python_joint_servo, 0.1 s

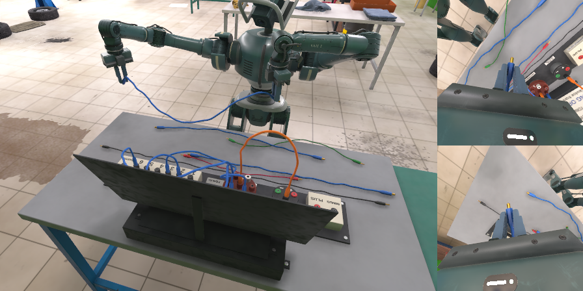R joints 133 73 -114 71 95 -112 -57, 407 -561 283, -1 0 -100, -79 61 1, 14. L joints 125 29 -98 103 122 -96 11, 380 91 288, -3 5 -100, 88 47 0, 14. Torso joints 435. Base. Camera 1279 110 779, -73 -20 -65, -27 96 1
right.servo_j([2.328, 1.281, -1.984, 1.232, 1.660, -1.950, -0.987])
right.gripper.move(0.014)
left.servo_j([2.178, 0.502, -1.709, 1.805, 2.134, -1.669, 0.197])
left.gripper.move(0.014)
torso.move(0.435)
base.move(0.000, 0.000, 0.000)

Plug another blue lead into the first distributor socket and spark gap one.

right.servo_j([2.290, 1.183, -1.921, 1.093, 1.778, -1.899, -0.927])
right.gripper.move(0.000)
left.servo_j([2.195, 0.510, -1.693, 1.690, 2.124, -1.657, 0.192])
left.gripper.move(0.000)
